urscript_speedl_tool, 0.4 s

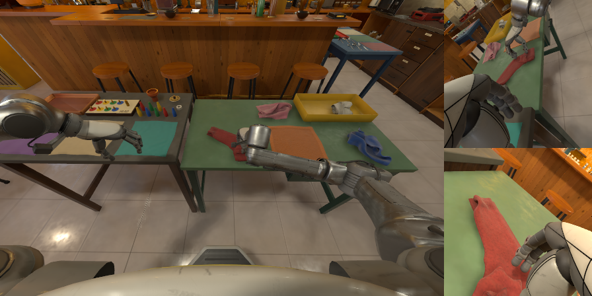R 98 568 487, -1 100 8, -13 -8 99, 47, tips 13 19 134, 25 82 135, 6 83 135, -11 83 132. L -341 412 319, -1 100 0, -86 0 -50, 71, tips 12 -8 134, 25 -94 136, 6 -95 135, -12 -95 131. Base. Head 0 50. Camera 1415, 0 77 64, 100 0 0

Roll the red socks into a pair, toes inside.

speedl(in_tool([0.000, -0.003, -0.038, -0.05, -0.01, 0.00]), a=5) # right
rq_move(118) # right
set_thumb([-0.001, -0.007, 0.000]) # right
set_index([0.000, 0.008, 0.000]) # right
set_middle([0.000, 0.009, 0.000]) # right
set_ring([0.000, 0.007, 0.000]) # right
speedl(in_tool([0.000, 0.000, 0.000, 0.00, 0.00, 0.00]), a=5) # left
rq_move(81) # left
set_thumb([0.000, 0.000, 0.000]) # left
set_index([0.000, 0.000, 0.000]) # left
set_middle([0.000, 0.000, 0.000]) # left
set_ring([0.000, 0.000, 0.000]) # left
set_base([0.000, 0.000, 0.000])
set_head([0.00, 0.00])
